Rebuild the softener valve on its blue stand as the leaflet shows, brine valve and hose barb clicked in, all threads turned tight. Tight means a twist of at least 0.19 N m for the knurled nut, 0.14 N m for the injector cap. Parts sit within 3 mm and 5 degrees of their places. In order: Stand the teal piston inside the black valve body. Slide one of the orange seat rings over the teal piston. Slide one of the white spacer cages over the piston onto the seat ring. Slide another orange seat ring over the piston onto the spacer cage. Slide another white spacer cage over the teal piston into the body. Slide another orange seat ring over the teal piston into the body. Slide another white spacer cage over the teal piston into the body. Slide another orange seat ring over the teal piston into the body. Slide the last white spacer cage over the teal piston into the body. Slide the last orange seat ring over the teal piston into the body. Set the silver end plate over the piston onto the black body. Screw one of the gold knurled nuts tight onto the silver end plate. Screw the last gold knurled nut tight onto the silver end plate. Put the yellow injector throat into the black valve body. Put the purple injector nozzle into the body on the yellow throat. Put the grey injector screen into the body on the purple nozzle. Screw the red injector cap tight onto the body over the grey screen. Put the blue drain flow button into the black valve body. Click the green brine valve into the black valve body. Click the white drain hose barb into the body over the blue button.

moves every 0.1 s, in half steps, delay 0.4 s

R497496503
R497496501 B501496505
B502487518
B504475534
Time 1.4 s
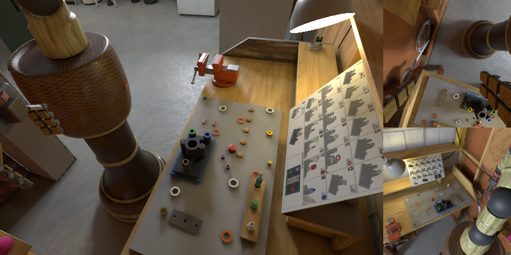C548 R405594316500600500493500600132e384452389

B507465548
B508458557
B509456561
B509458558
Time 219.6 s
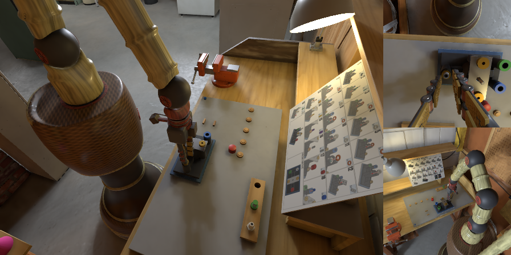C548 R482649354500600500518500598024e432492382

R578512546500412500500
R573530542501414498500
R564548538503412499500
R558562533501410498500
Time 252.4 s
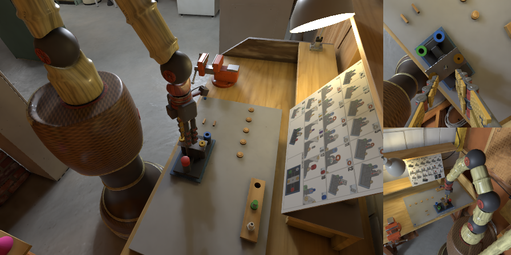C548 R483642370500600499563499422038e428487391

R517508603504436500500
R515512602504434502500
R516516600502434501500
R518520601503434499500
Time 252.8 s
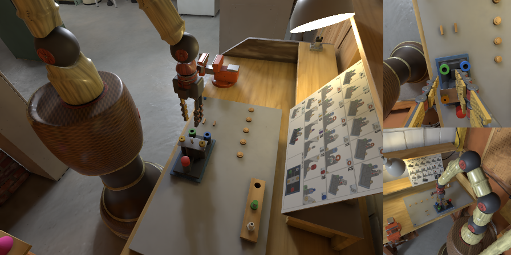C548 R487642392500600498593500462038e429486402

R518524601503434499500
R517528598503436499500
R516532596504436500500
R516538594504434500500
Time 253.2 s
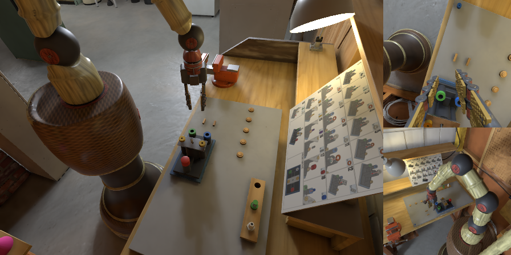C548 R491645414500600498599501511038e433488412

R515542591503434499500
R514546589503436499500
R513550582503438499500
R513550571503442499500
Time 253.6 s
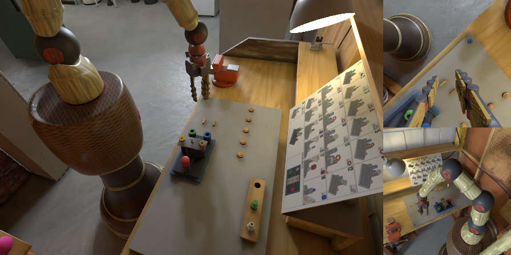C548 R494652436500600499583501556038e440493423

R510542554502454501500
R507532535503468499500
R502516516503484499500
hold
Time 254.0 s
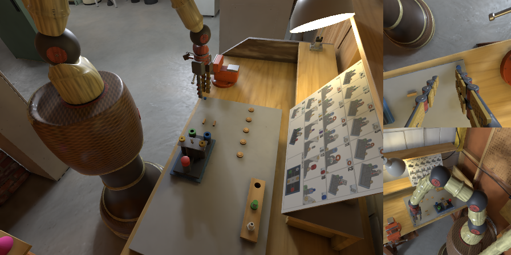C548 R498662455500600499547501588038e447502435

R499498497
hold
hold
hold
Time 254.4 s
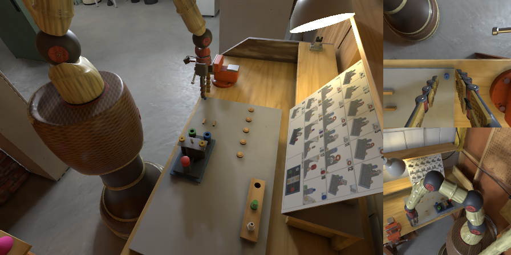C548 R499668462500600499529501596038e451508441

R500498496
R501496494
hold
hold
hold
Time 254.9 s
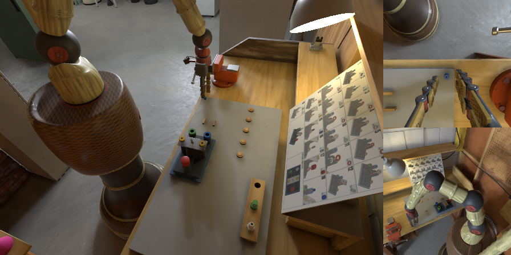C548 R499668462500600500529500596038e451508441

R501512498500500500486
R502524496
R500526496
R501518498
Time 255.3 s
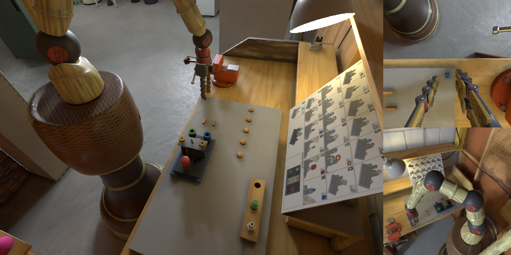C548 R499668461500600500529500596038e451508441

R499508497
R499500497
hold
hold
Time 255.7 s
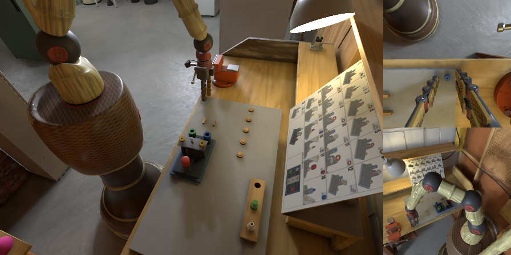C548 R500673461499600500529501596035e454512442

hold
R498496499
hold
hold
hold
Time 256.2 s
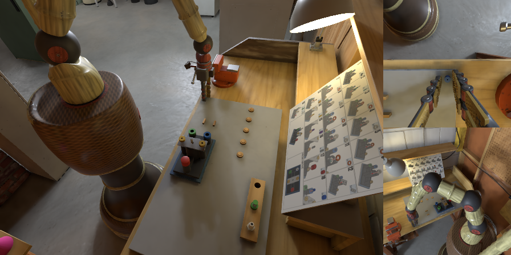C548 R500674461500600500529500596024e454513442

R499496497500500500484
hold
hold
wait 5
R499498497501500498495
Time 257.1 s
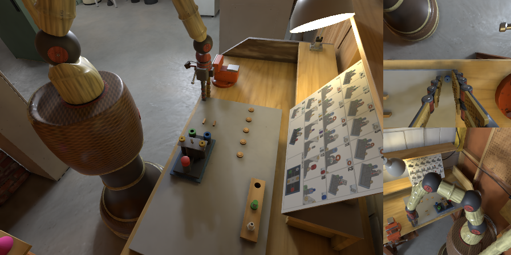C548 R500674461500600500529500596021e454513442

hold
hold
hold
hold
